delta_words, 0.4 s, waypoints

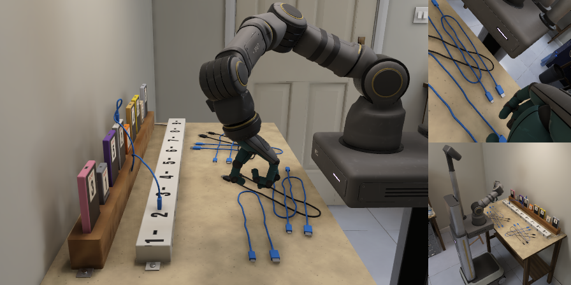R 69 319 667, -25 97 2, 96 24 14, 13, tips 14 21 91, 14 58 91, 5 36 63. Base. Camera 1243, 0 33 95, 100 -1 0

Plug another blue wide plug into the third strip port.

R right 40 down 63 near 65 tipnear 21 cw 5 tipright 16 open 1t500499500i500500500m500500499 B500500500
